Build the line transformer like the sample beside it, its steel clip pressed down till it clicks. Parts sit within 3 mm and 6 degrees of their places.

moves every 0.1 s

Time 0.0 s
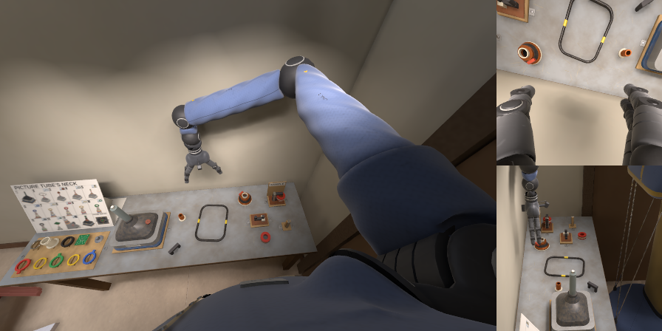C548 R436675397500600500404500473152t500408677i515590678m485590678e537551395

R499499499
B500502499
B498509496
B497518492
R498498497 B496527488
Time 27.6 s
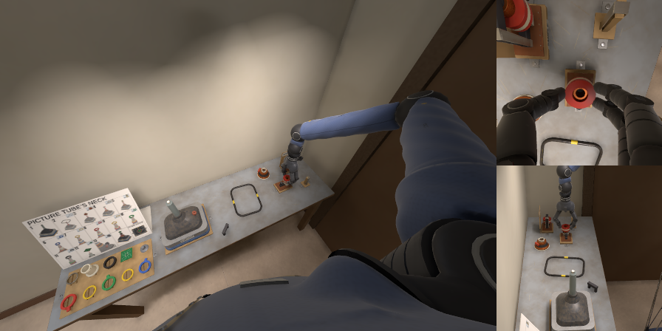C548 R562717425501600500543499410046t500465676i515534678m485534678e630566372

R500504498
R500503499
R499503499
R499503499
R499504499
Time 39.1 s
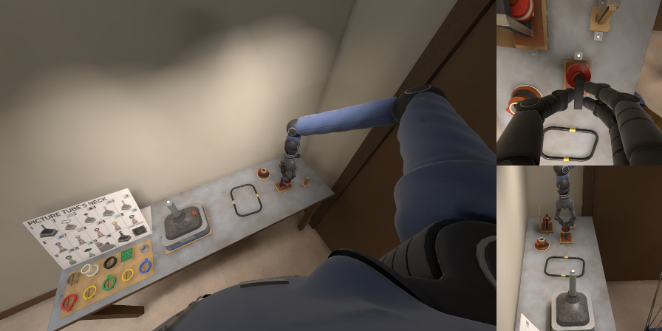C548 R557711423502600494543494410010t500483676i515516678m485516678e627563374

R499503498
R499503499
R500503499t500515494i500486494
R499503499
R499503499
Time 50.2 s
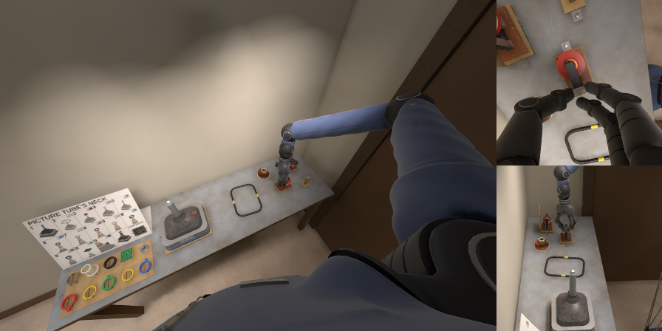C548 R550715420502600496503496400008t500481676i515518678m485505676e625568375

Rt500498500i500502500m500502500
R499499498t500497500i500503500m500503500
Rt500496500i500504500m500505500
hold
Rt500499500i500501500m500511501
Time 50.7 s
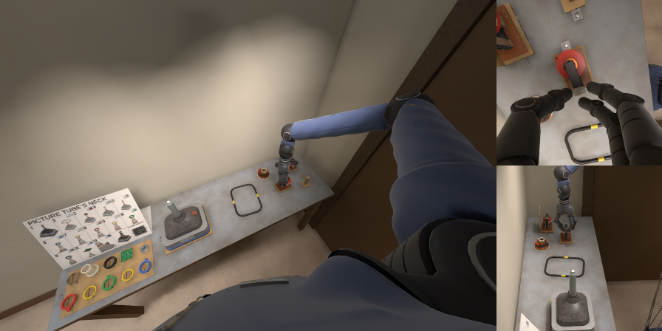C548 R550715420502600496503496400017t500476676i515522678m485510676e625569375

Rm500511502
R500492499m500510502e500495501
R499481499
R500476496t500500501
R503480489
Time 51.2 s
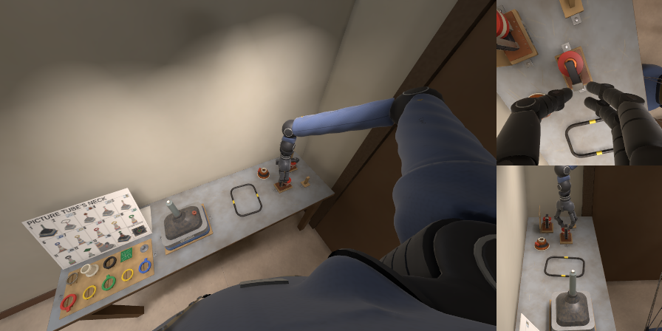C548 R550708419502600497503497400022t500477676i515522678m485520678e626564374

R506489485m500501500
R506496486
R503501490
R500504495
R499506498
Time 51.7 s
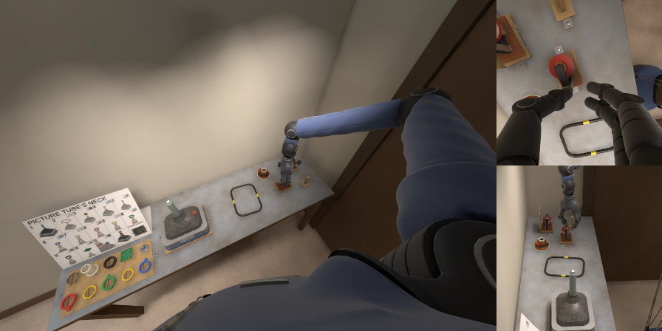C548 R552708414502600497503497400022t500477677i515522678m485521678e630564372

R499507499
R500507499
R500508498
R500510497
R500513497
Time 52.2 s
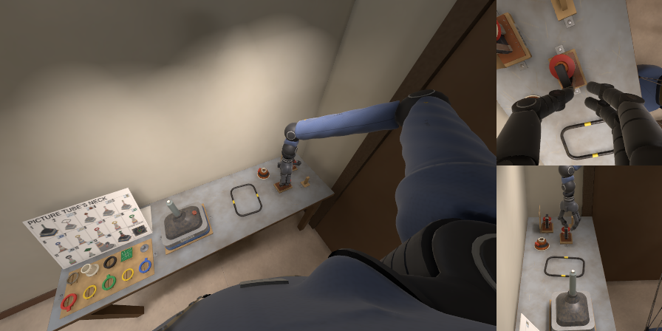C548 R552709416502600498503498400020t500479675i515522678m485521678e630565373

R500514497
R500513496t500496502
Rt500495503
Rt500494504
Rt500493505
Rt500492505
Rt500491506
R500508494t500490506
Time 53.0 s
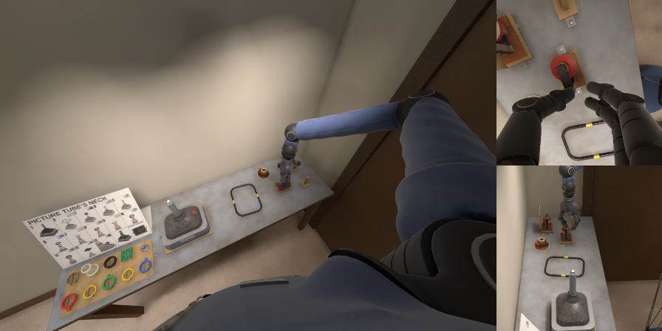C548 R552710417502600499503499400018t500481675i515522678m485521678e630566373

R500499495t500489506e496498503
R500485496
R499467498t500491503
R499453499t500500499
R499451497t500505497
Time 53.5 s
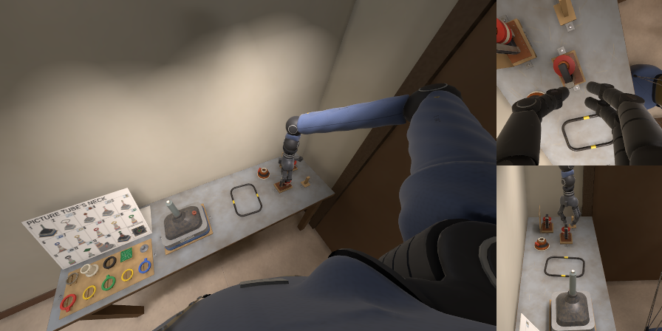C548 R552698414502600497503497400029t500470680i515522678m485521678e633559370

R499460497t500506497e504481498
R499472499t500504498
R499485500
R499494500
hold
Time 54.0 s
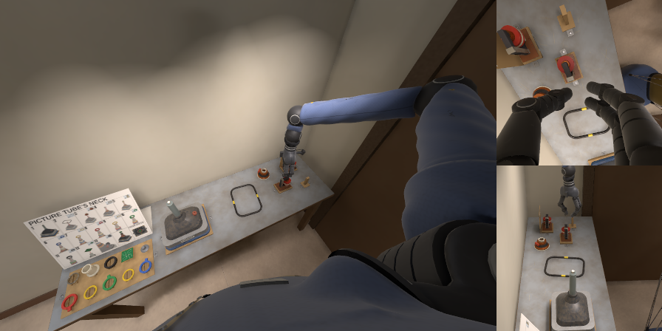C548 R552687415502600497503497400023t500476677i515522678m485521678e635554369

hold
hold
hold
R499499498
hold
